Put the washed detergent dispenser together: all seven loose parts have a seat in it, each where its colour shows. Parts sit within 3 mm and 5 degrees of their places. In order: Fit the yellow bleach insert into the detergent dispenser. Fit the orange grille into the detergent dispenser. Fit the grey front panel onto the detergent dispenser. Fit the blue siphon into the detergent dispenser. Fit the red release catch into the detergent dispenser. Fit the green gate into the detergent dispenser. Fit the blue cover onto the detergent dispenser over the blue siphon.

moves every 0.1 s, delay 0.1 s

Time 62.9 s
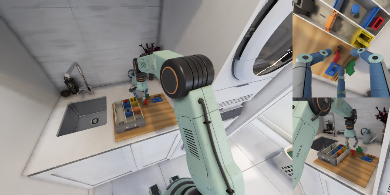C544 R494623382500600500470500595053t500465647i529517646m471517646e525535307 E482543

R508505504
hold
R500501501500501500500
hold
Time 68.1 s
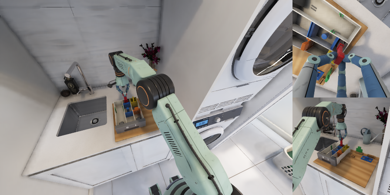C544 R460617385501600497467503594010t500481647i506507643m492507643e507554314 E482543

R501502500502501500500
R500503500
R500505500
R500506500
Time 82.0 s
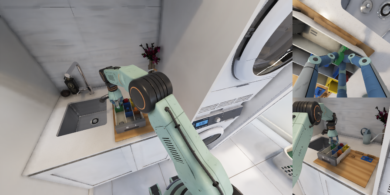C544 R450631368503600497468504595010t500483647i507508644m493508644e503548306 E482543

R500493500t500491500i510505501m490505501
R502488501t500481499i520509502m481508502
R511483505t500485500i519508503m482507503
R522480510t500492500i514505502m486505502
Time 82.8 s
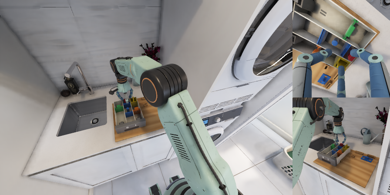C544 R467621376503600498469503595051t500466647i528517646m472517646e511542306 E482543

R552498523501502500500
R551500523501502500500
R550503523
R550506522501501500500m499500501
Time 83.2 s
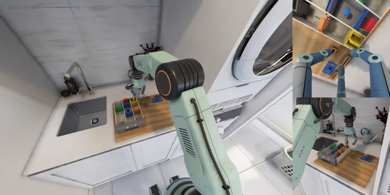C544 R490620386501600499471502596051t500466647i528517646m472517646e522539309 E482543

R551509523501502501500
R550511522
R547515521501501500500
R541519518501501500500
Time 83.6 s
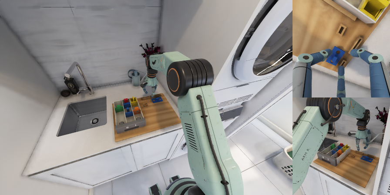C544 R512625395500600499473501596051t500466647i528517646m471517647e531540314 E482543

R530522513
R520522509
R509518504
R503512501
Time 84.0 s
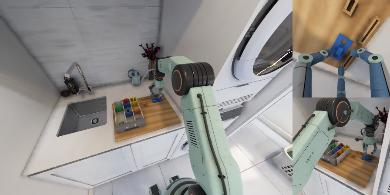C544 R524634401500600500473500596051t500466647i528517646m471517647e536545319 E482543

R500506500
hold
hold
hold
R499502500t500505500i497498501m505497500
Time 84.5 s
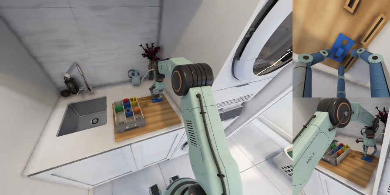C544 R524636401500600500473500596051t500466647i528517646m471517647e536546320 E482543

R499505500
R499508500t500505500m505497500
R499511500t500505500i495497500m505497500
R499512500t500505500i495497500m505497500
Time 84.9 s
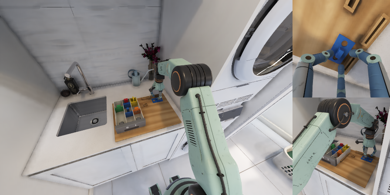C544 R523639401500600500473500596042t500471647i526515647m475514647e536547320 E482543

R500511499t500505500i495497500m505497500
R500509500t500505500i495497500m506497500
R500506500t500505500i495497500m506497500
R500503500t500505500i495497500m506497500
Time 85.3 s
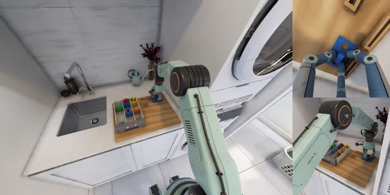C544 R523643401500600500473500596029t500477647i520512647m481511647e536548322 E482543

Rt500505500i495497500m506497500
Rt500505500i495497500m506497500
Rt500500499i495496499m502499499
Rt500502499i498499499m503498498
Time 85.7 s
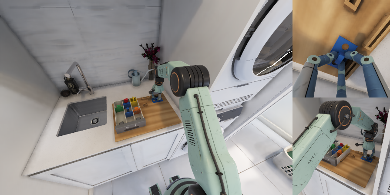C544 R523644401500600500473500596019t500482647i515509648m487509648e536548322 E482543

Rt500510496i490493494m511492493
Rt500519491i482489488m520487487
Rt500524487i476485482m525484481
R500498500i481486486m520484485
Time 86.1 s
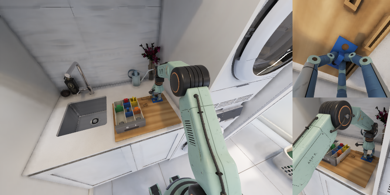C544 R523644401500600500473500596009t500483647i507507644m494507644e536548322 E482543

R500495500t500523487i485486488m515484487
R500489500t500522488i486485488m515483487
R500486500m514483487
R500487500
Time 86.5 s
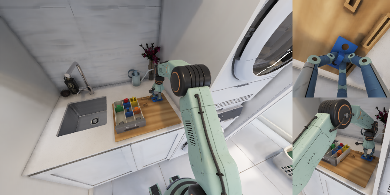C544 R523640401500600500473500596008t500483646i507507643m495507644e536548321 E482543

R500489500i487484489m513482488
R500493501
hold
Rt500523487i488484489m512481487
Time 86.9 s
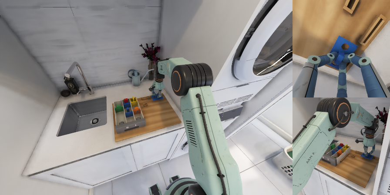C544 R523636401500600500473500596008t500483646i507507644m495507644e536546320 E482543

hold
R500499499
R499495499500502500500
R498488499500504500500i489483490m511481488
R495479497500507500500
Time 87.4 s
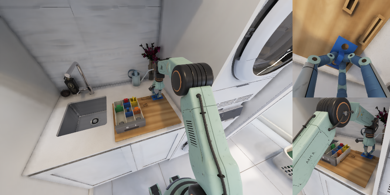C544 R523635400500600500475500597008t500483646i507507644m495507644e536546320 E482543

R489471494500511500500
R480467489499516500500t500524486i491483490m510480488
R473469484499520500500
R469475482499523499500m509480489
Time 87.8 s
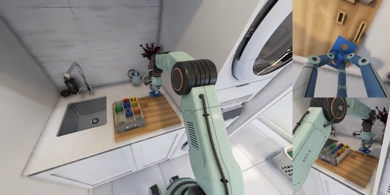C544 R517622397500600500495500600007t500482646i507506644m495506644e534541316 E482543

R468481481499525499500
R468487481499527500500i492483491
R468491481499528501500
R469495481499529501500i493483491m508480489
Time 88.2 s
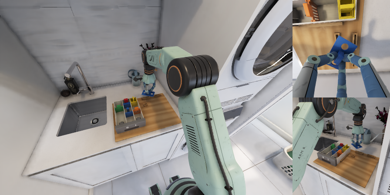C544 R503615388500600499533501594007t500482647i507506644m494506644e530536309 E482543

R469496481499529500500
R468499481499528500500
R467501481499527501500t500525485i494483491m507481490
R466504479499527501500
